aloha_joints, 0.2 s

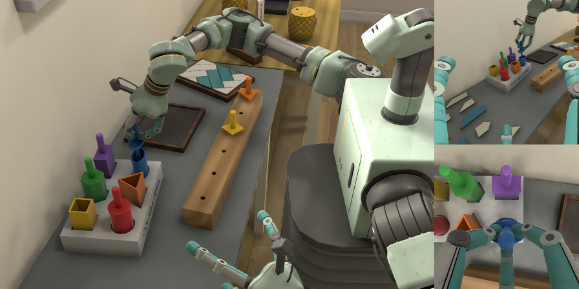R joints 100 39 -88 101 -136 104 -27, 592 -192 196, 42 -2 -91, -50 -84 -21, 14, tips 0 -15 146, 13 7 146, -12 8 146. L joints -32 64 57 143 -75 48 -102, 343 262 301, 63 -77 -14, -69 -63 35, 142, tips 0 82 147, 71 -41 147, -71 -41 147. Torso joints 402. Base. Camera 332 760 943, 4 -77 -64, -100 -4 -2
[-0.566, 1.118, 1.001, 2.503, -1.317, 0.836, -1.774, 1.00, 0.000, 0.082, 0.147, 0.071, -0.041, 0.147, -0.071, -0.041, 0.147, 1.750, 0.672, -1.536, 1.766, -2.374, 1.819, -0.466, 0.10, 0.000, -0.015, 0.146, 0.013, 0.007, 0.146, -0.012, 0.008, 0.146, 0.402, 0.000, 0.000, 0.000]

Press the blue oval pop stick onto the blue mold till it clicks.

[-0.566, 1.118, 1.001, 2.503, -1.317, 0.836, -1.774, 1.00, 0.000, 0.082, 0.147, 0.071, -0.041, 0.147, -0.071, -0.041, 0.147, 1.690, 0.680, -1.546, 1.789, -2.410, 1.775, -0.424, 0.00, 0.000, -0.007, 0.142, 0.003, 0.001, 0.140, -0.002, 0.001, 0.140, 0.402, 0.000, 0.000, 0.000]
